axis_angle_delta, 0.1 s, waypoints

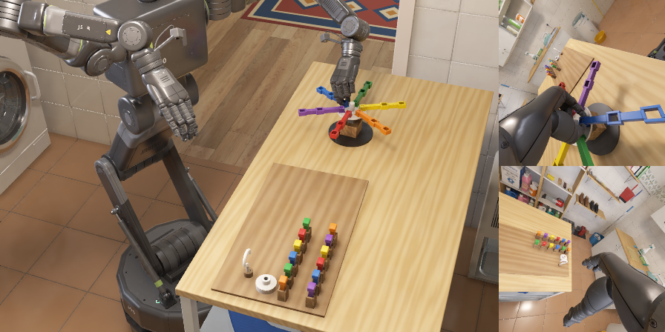R 433 -256 377, 0 0 -100, 100 0 0, 96, tips 15 -12 123, 21 106 124, 4 106 125, -13 107 122, -28 104 102. L 392 400 104, 21 2 -98, -25 97 -3, 1, tips 6 -35 123, 16 -57 125, 7 -45 62, -10 -43 56, -22 -42 51. Base. Camera 1574 -1041 1352, -58 51 -63, 68 73 -3

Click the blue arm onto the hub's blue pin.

right position: 0.0 0.0 0.0; rotation: 0.26 -0.96 -0.13 0.2
left position: 0.0 -0.1 0.3; rotation: 0.38 -0.57 0.73 0.1; gripper: 0.0; thumb: 1.2 -3.0 -1.3; index: 0.6 2.9 -1.6; middle: 0.0 0.0 0.0; ring: 0.0 0.1 -0.1; little: 0.1 0.1 0.0
base: 0.0 0.1 -0.1
